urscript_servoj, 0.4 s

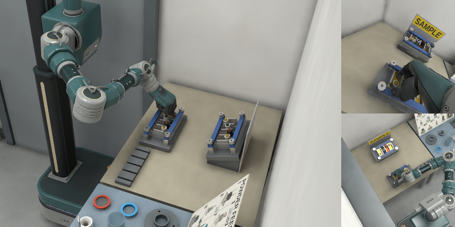R joints 83 43 -99 127 42 -73 96, 467 -22 76, -4 17 -98, 100 1 -4, 17, tips 15 24 124, 15 69 125, 6 43 74, -10 40 64, -21 39 59. Torso joints 632. Base. Camera 909 -1338 1170, -24 74 -63, 94 34 5
servoj([1.4462, 0.7463, -1.7226, 2.2088, 0.7336, -1.2749, 1.6746])
rq_move(210)
set_thumb([0.015, 0.024, 0.124])
set_index([0.015, 0.069, 0.125])
set_middle([0.006, 0.043, 0.074])
set_ring([-0.010, 0.040, 0.064])
set_little([-0.021, 0.039, 0.059])
set_torso([0.632])
set_base([0.000, 0.000, 0.0000])

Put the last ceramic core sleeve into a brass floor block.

servoj([1.5185, 0.7605, -1.6991, 2.2381, 0.8147, -1.2988, 1.6615])
rq_move(211)
set_ring([-0.010, 0.040, 0.066])
set_base([0.000, 0.000, 0.0002])
